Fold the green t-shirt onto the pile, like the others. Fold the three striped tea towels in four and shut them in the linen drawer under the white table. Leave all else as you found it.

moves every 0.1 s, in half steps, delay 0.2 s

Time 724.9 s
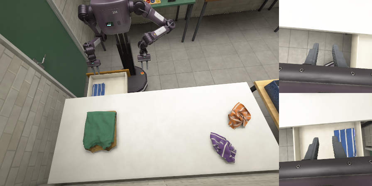C564 R386747421503587450400500494030e387732529 L498747428503587450400500494031e553700507

B511547500
B510541500
B509535500
B507530500
B505523500
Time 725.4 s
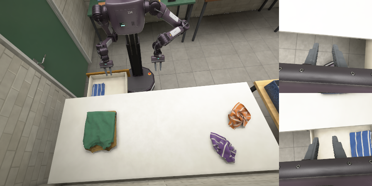C564 R414747416503587450400499494030e415732524 L527747423503587450400500494031e581700502

B503515500
R496498504 B502508500
B502503500
B505505499
B509510499
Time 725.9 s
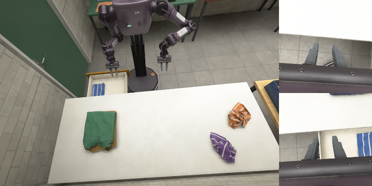C564 R426747414503587450400499494030e427732522 L538747421503587450400500494031e593700500

B515516500
B520522500
L507502499 B525528500
B529533500
B532536500
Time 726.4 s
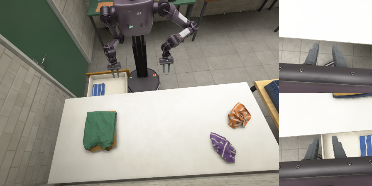C564 R431747409503587450400500494030e434732516 L544746415503587450400500494031e600700494

B536539499
B539543499
B542546499
B544548500
B545550500
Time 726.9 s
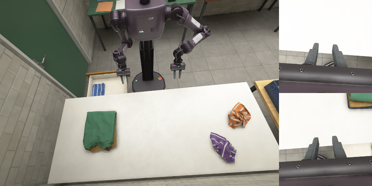C564 R453747391503587450400500494030e456732498 L566746398503587450400500494031e622700476

B546551499
B546551499
B546551499
B546551499
B545550500
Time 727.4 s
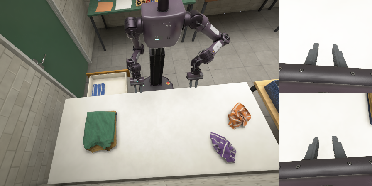C564 R480747370503587450400500494030e485732475 L592747376503587450400500494031e651700452

B543547500
B540545499
B537542499
B534538500
B531533500
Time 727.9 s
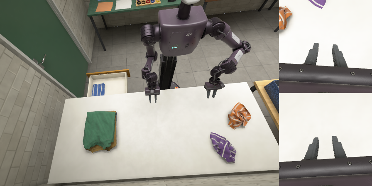C564 R512747344502587450400499494030e514732452 L624747350502587450400500494031e680700429

B527529499
B522524499
B517519500
B512514500
B508509500
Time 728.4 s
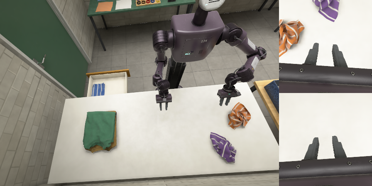C564 R530747329502587450400499495030e533732437 L642747335502587450400500495031e698700413

hold
hold
hold
hold
hold
